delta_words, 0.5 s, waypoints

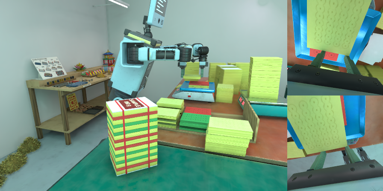R 336 267 1564, -2 100 0, -32 -1 -95, 60. L 503 266 1554, 3 100 -1, 32 0 95, 60. Base. Camera 464, 0 27 96, 100 2 0

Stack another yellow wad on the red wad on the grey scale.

R right 54 down 30 near 37 tipaway 0 close 1 L right 49 down 31 near 37 tipleft 1 open 1 B500500500
